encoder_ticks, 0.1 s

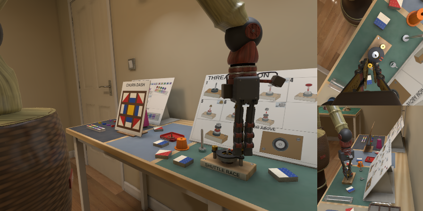R joints 15 28 33 80 -1 39 -166, 623 -159 71, -1 0 -100, 48 88 -1, 13. Torso joints 251. Base. Camera 271 -515 251, 34 93 -13, 93 -35 -5
2218,2368,2427,2959,2042,2491,158,13,251,0,0,2048

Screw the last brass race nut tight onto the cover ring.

2219,2370,2428,2958,2042,2487,157,0,251,0,0,2048
